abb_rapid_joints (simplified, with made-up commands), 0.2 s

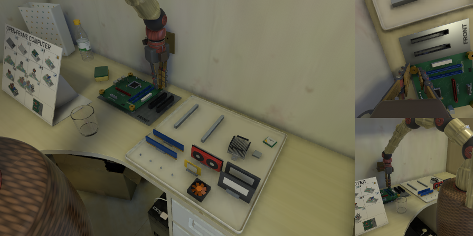R joints 7 53 25 57 0 44 114, 758 -94 833, 0 0 -100, -85 53 0, 22. Torso joints 313. Base. Camera -2 -407 1379, 70 21 -68, 29 -96 0
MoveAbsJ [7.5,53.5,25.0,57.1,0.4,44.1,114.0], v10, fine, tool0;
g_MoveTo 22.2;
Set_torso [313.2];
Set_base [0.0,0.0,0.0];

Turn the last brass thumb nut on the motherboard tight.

MoveAbsJ [7.5,53.4,24.9,57.1,0.4,44.1,136.2], v10, fine, tool0;
g_MoveTo 32.4;
Set_base [0.1,0.0,0.0];
